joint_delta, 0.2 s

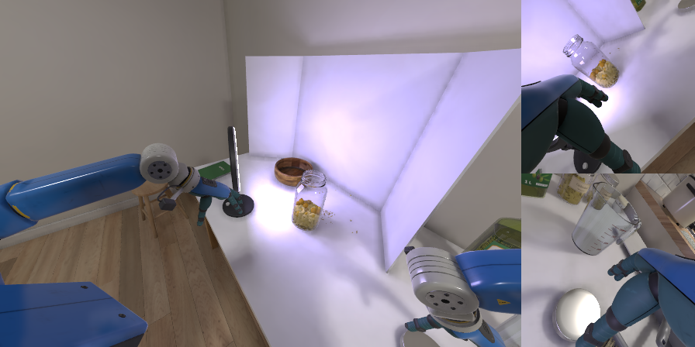R joints 107 76 -127 141 -98 89 2, 342 -319 853, 0 0 -100, -21 -98 0, 96, tips 15 -12 123, 21 104 125, 4 106 125. L joints 30 88 -20 128 96 -59 -2, 455 230 962, 0 0 -100, -65 76 0, 96, tips 15 12 123, 21 -106 124, 4 -106 125. Torso joints 533. Base. Camera 139 24 1344, 81 22 -55, 26 -97 0

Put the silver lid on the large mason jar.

R454465496483468476529500t500500501i499502500m500500500 L501499499499499499500500 B500500500
